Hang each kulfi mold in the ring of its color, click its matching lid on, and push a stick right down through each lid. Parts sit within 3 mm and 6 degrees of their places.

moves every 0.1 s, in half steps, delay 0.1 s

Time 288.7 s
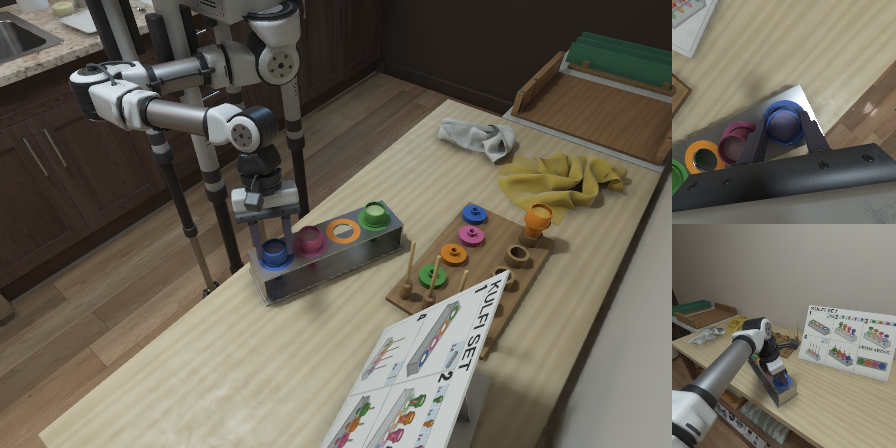C546 R472652382508594468403500477043e387601442

hold
R500486500
R502460500
R520440504500498500500
R550434509500494500500
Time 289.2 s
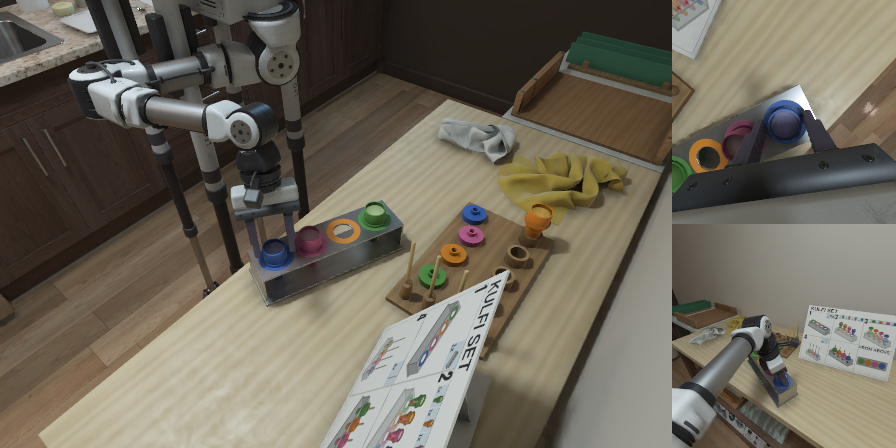C546 R472647382508594468403500477052e388597441

R580442517500488500500
R598458521500486502500
R606474520500484500500
R608484520500484500500
R608492520500484500500e579486431
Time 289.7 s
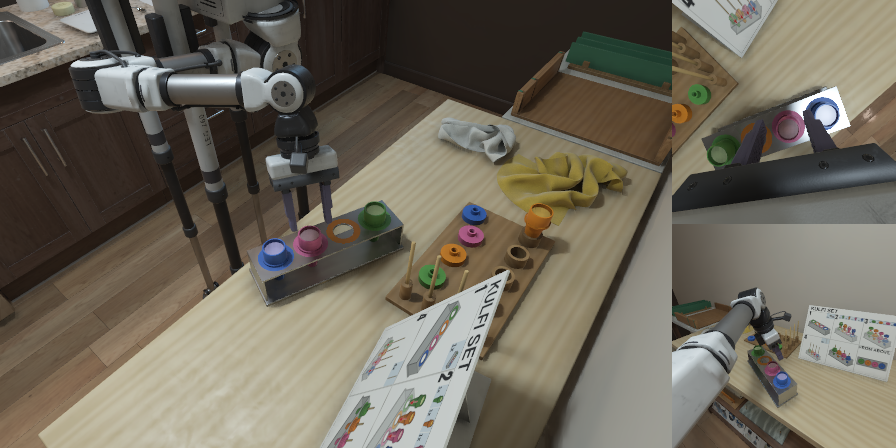C546 R495636386511594469406500466052e403589424

R608496522500484500500e583490435
R608500522500486498500e587492441
R608500522500486498500e593494445
R610502522500484500503e593490451
R610502522500484500500e599492457
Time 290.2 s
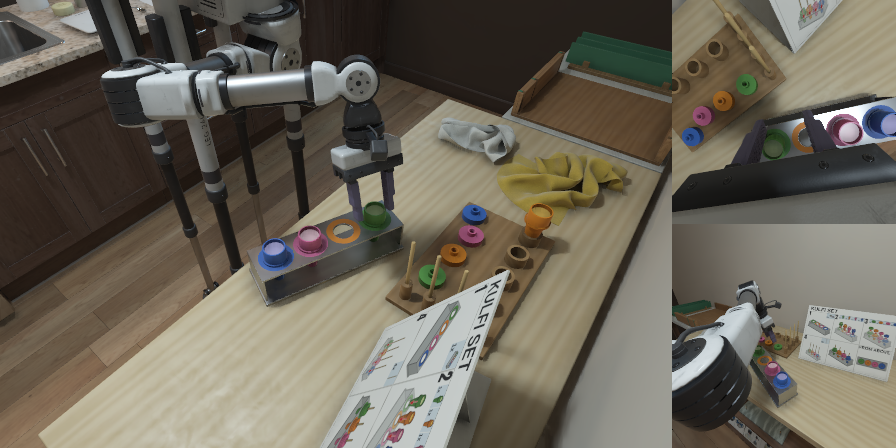C546 R523635391515595471411500454052e427586409

R608502522500484500500
R608502522500484498500
R608504520500484498500
R608504520500484498500
R608502522500484500500
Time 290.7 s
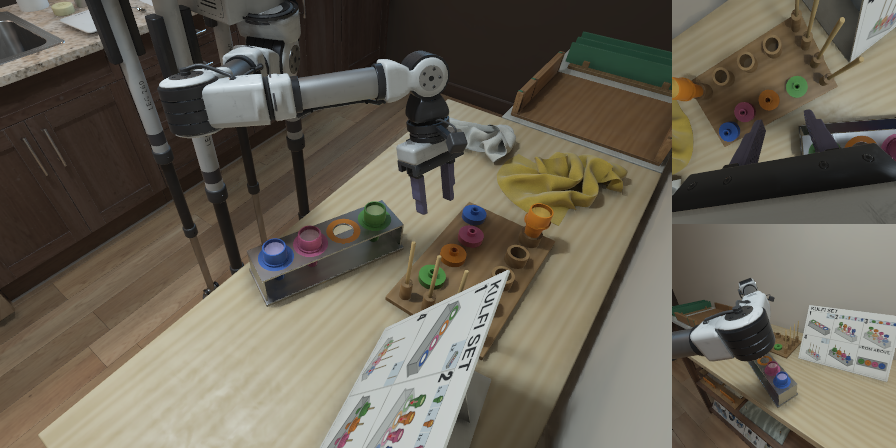C546 R551636396518595474419499442055e453585401

R608504524500484500500
R608504522500484498500
R608506522500484498500
R608508522500484498500
R608510522500486498500
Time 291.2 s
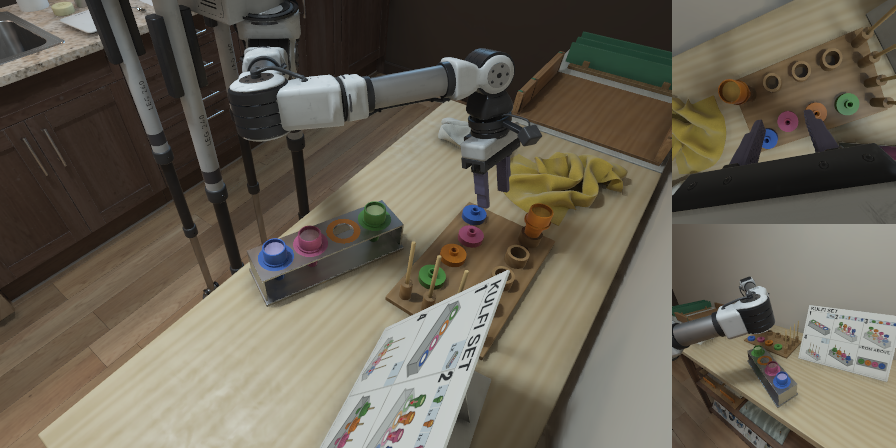C546 R579637402522595477428499431055e480586402

R596514519500488500500
R574518515500490500500
R544516507500492498500
R518508502
hold
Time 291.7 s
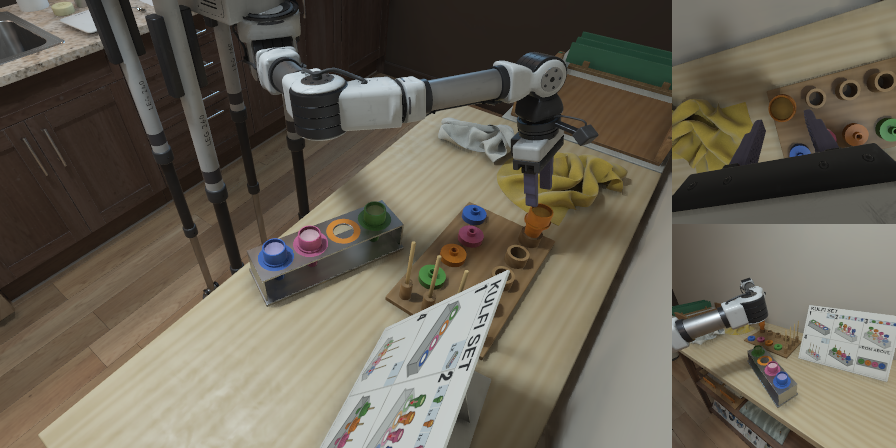C546 R599641406524595479435500424055e495589405

R500500500
hold
R502508498
R506522494
R510538490
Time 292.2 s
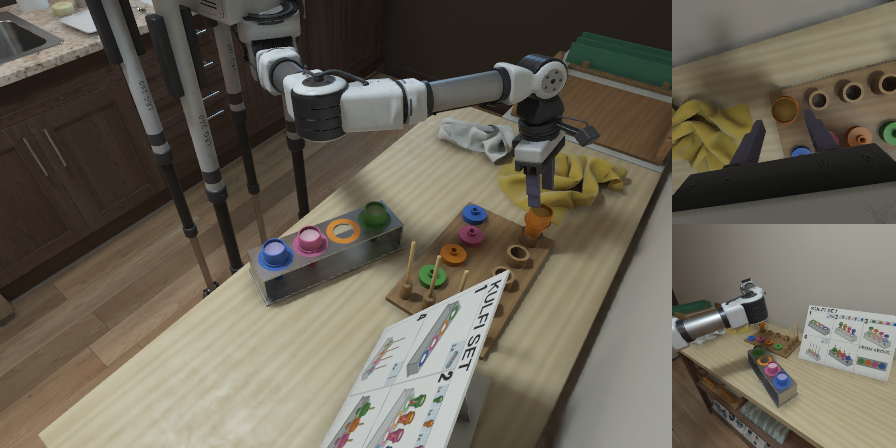C546 R599642406525595479435500424055e495590405

R512546488
R510542490
R508532494
R506520496
hold
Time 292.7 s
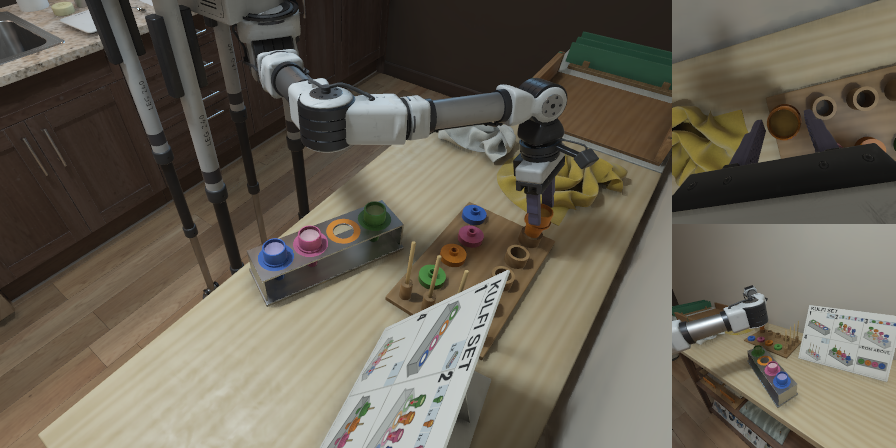C546 R601652403524595479435500424055e498595405

hold
R498498500500500500460
R498498500500500500460
R500500500500500500460
R500500500500500500460
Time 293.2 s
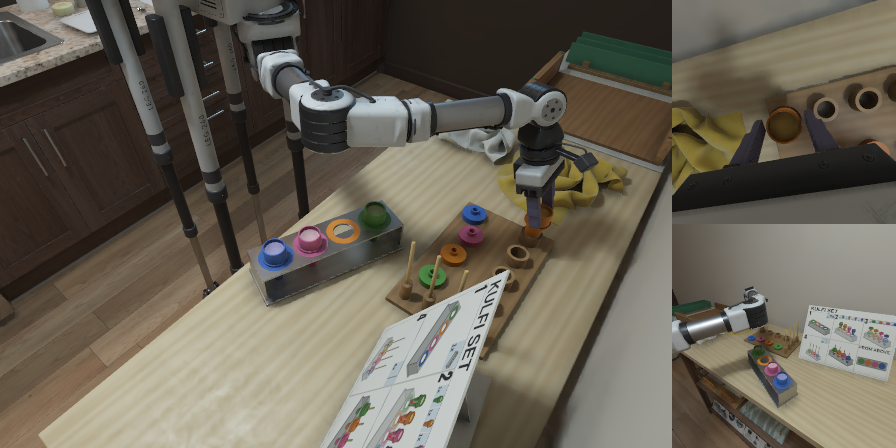C546 R601652403524595479435500424045e497595405

R500500500500500500490
R500500500500500500490
R500500500500500500490
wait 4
R500478500
R498454500
R488434500500502500500
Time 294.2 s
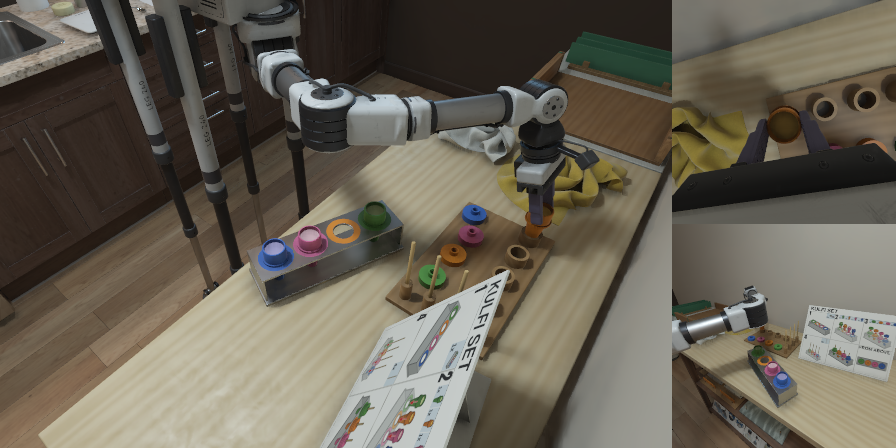C546 R601648403525595479435500424043e497592405

R472430500
R444438499500506500500
R414452495500508500500e426478481
R398464496500510500500
R392472496500512502500
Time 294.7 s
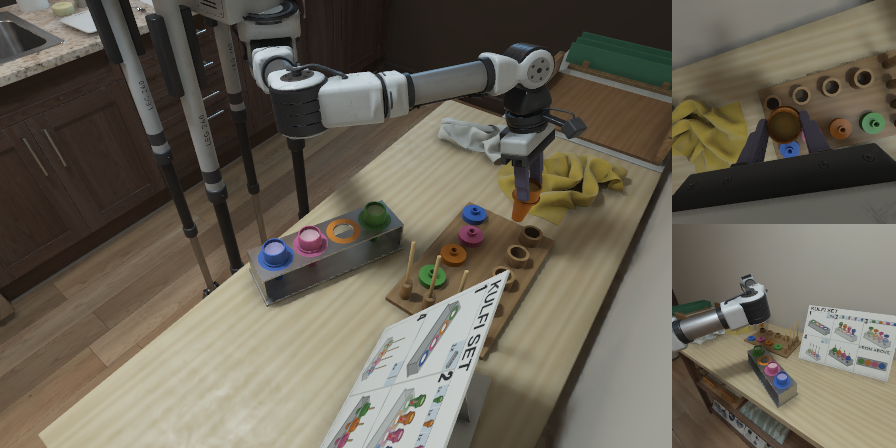C546 R585634403524594477431500428043e482585402

R390480498500512502500
R390486496500512502500
R390486496502510502500
R388488496502510502500
R388490496500512500500
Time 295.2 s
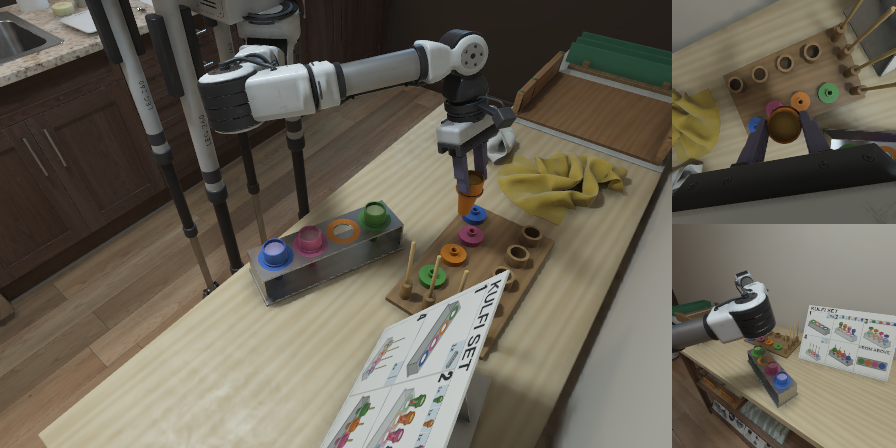C546 R557629402521595475424500435043e456582402

R388492496500512500500
R388492496500512502500
R388492496500512502500
R388494498500512502500
R388494496502512500500
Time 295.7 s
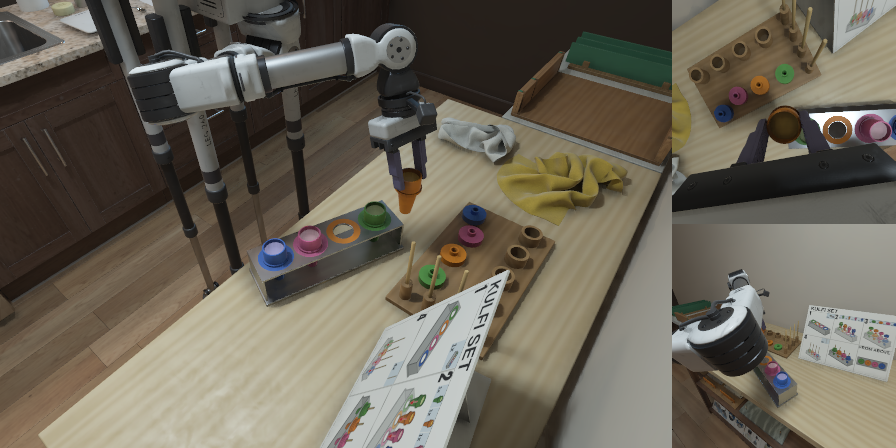C546 R528627401518594473418500443043e428582409

R388496496502512500500
R392500496500510502500
R412508497500508502500
R436512499502506500500
R466508499500504500500
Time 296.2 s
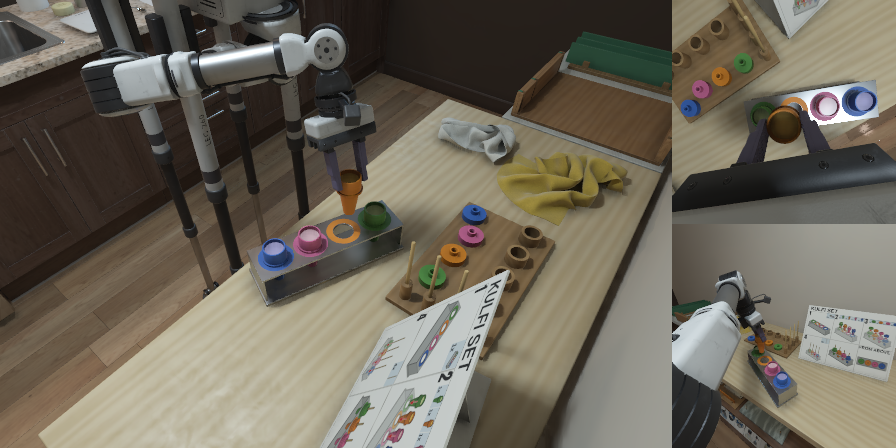C546 R504627401516595472413500450043e406588422

R488504500
hold
hold
R504522492
R508548484498500498500
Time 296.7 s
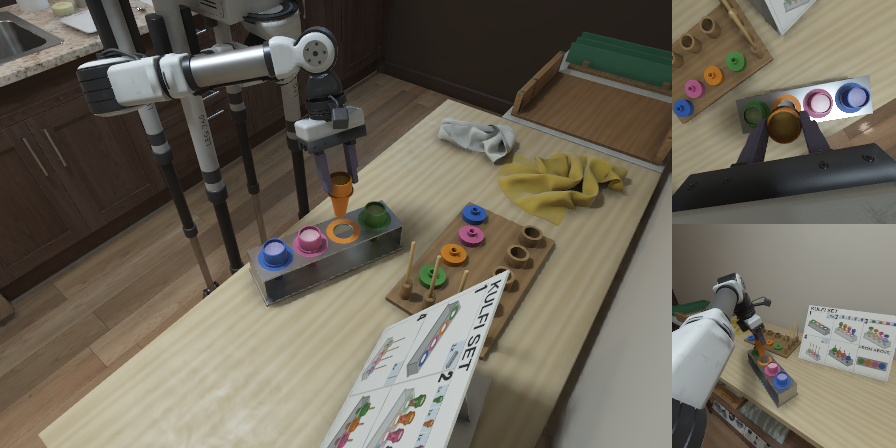C546 R503629401516595472413500451043e405589423

R508572486
R504582494
R500576500
R498562500e500540498
R500544500e502528498
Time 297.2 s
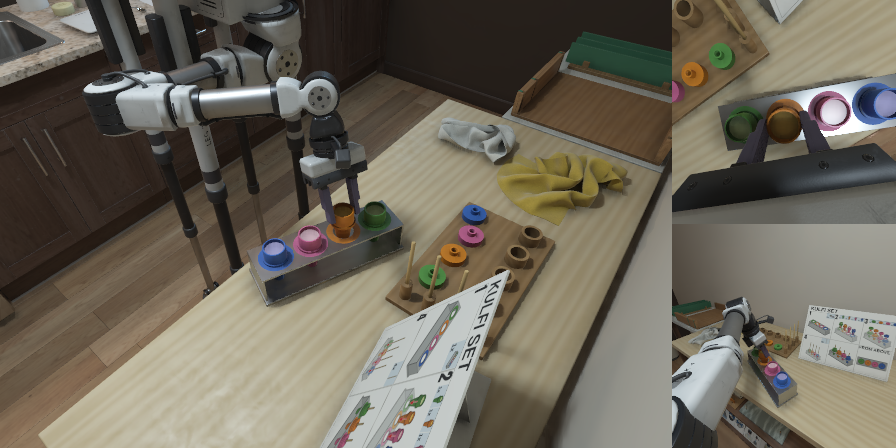C546 R504648399517594471413500451043e404598422

R500530500
R500514500
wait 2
R500504500500500500510
R500504500500500500509
hold
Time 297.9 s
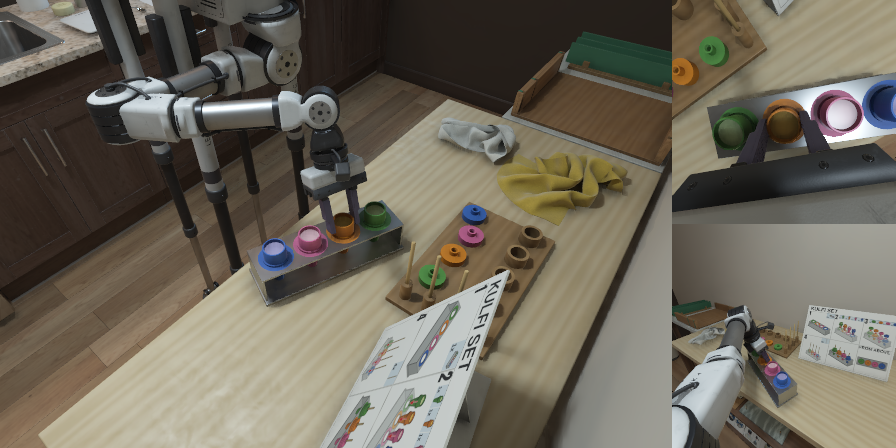C546 R504652399517594470413500451043e404601422

hold
hold
hold
R500482502
R502456502
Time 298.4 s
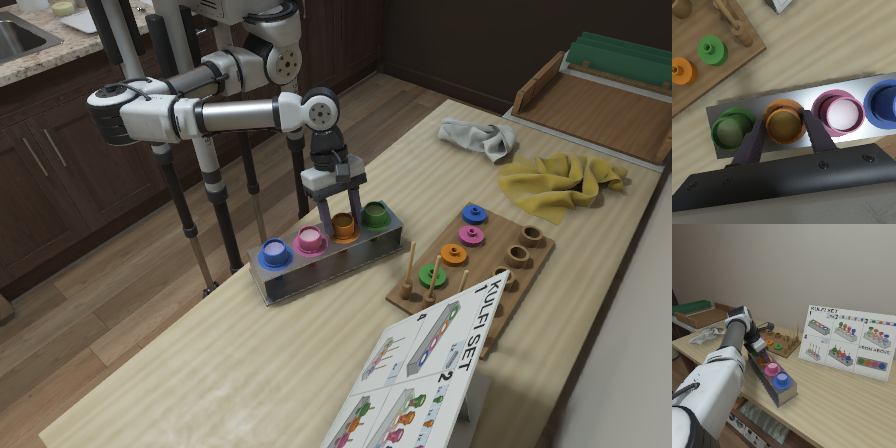C546 R504651399517594471413500451052e404600422

R524440510
R558440521502500502500
R588460533502500502503
R605484536
R609506540502500500504
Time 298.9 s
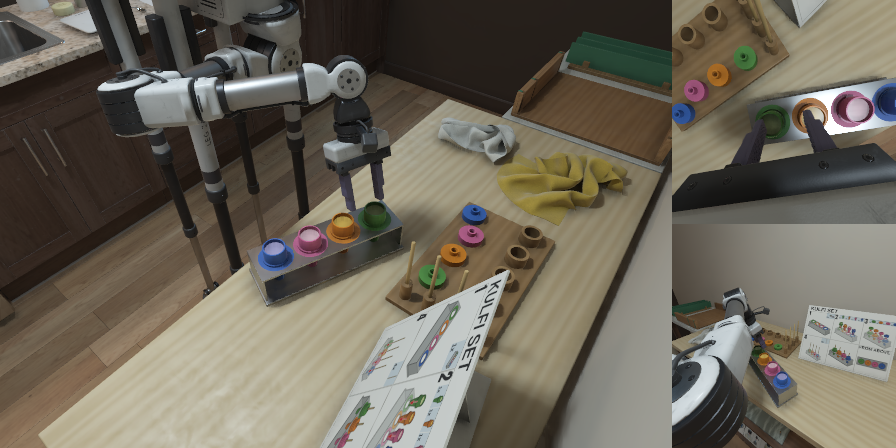C546 R520640404516594471413500451052e421590411

R609518540
R609524540502500500503
R609528538502500500500e630506466
R607530538502500500500e630512476
R607532538502500500500
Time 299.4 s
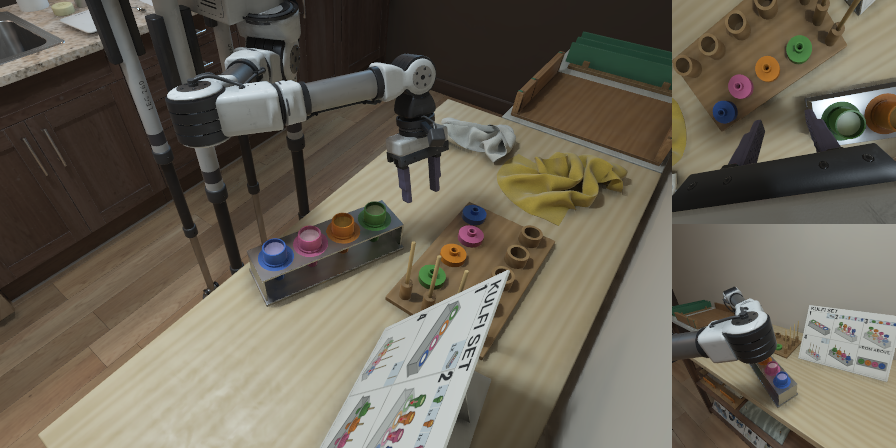C546 R548646414514595473413499451057e454589400

R607534540502500500503
R605538540502500500500
R593538535
R570538525502500500500
R544528515
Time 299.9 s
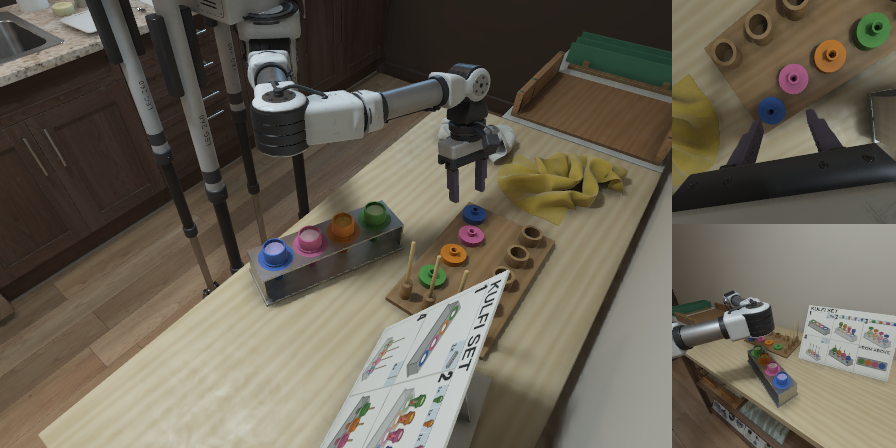C546 R572656423513596474413499451060e483593401

R518514506
hold
hold
R500500500
R502508498
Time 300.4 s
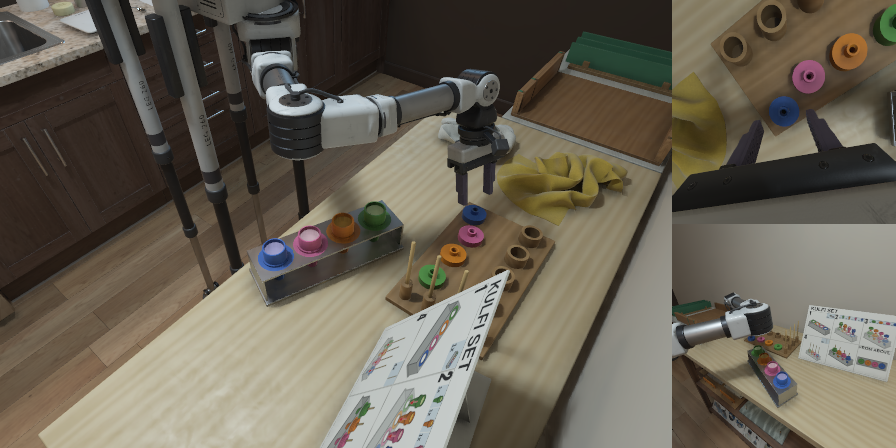C546 R575658424514596475413499451060e485595401

R502522496
R504534492
R506542490
R506540490
R504530492
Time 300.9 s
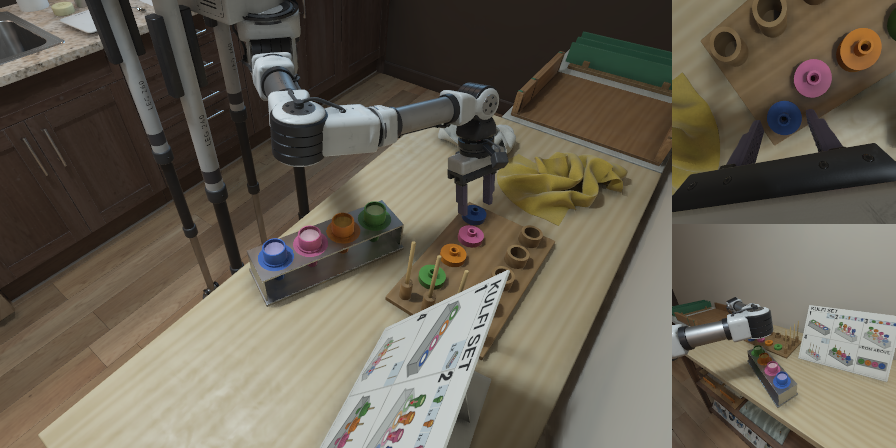C546 R576666422514596475413499451060e486599401

R502518496
hold
R500502500
hold
R500500500500500500460
R500500500500500500460
R500500500500500500460
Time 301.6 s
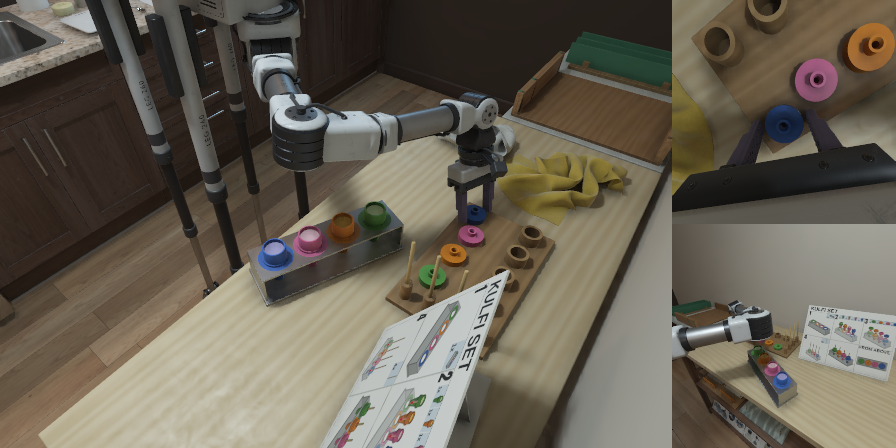C546 R576668422514596475413500451060e486600401

R500500500500500500460
R500500500500500500490
R500500500500500500490
R500500500500500500490
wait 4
R494472498
R486444496
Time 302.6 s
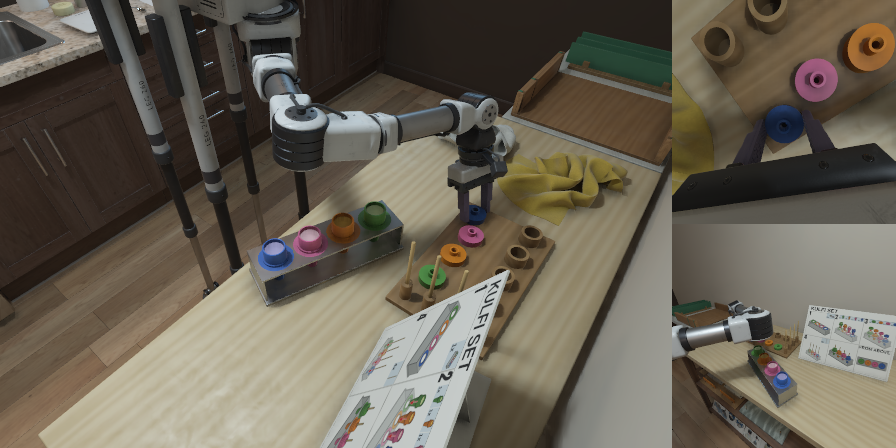C546 R576667422514596475413500451050e485599401

R462424487500502500500
R438422479500506500500
R418430471500508500500
R406444467500510500500
R397460464500510502500e392486500
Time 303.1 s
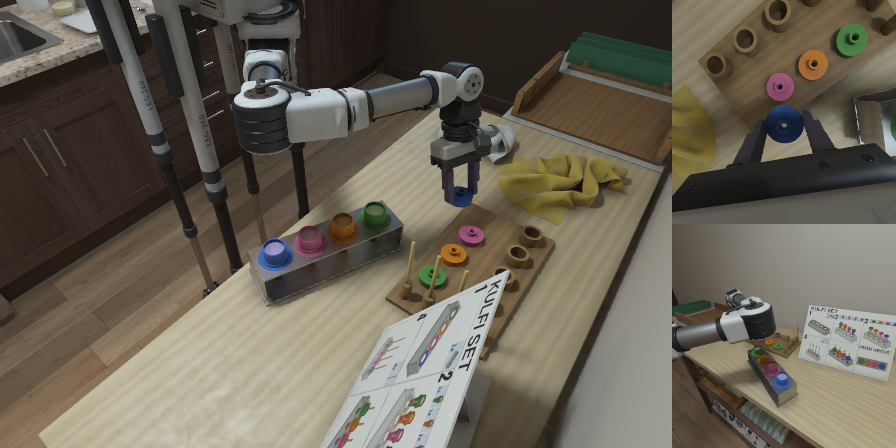C546 R559648416513596474410500456050e467589400

R393468462500510502500
R391476462500510502500
R389482462500512502500
R389486462500512502500
R389488460500510500500
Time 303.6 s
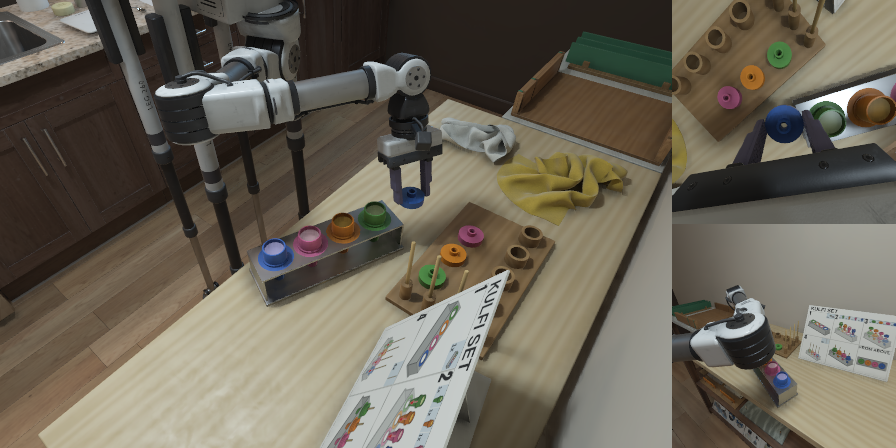C546 R531642406510596473406500465050e437588404

R389488462500510500500
R389490462500512502500
R389490462500512502500
R389492462502510502500
R389492462500510500500
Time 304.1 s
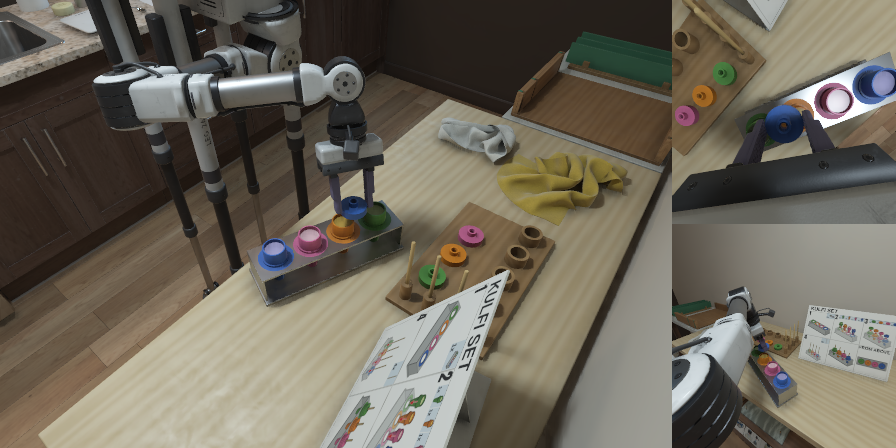C546 R503639397508596472404500473050e408591419

R389492462500510500500
R389494462500512500500
R393498464500512502500
R412506469500508502500
R436510477500506502500
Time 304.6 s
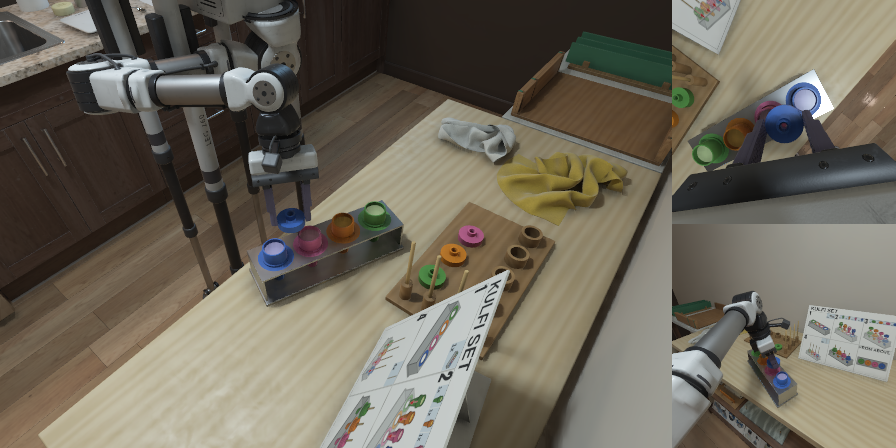C546 R475638388505596472402500482050e390595439

R466508487
R488504496500502500500
hold
hold
R502510490e504514492
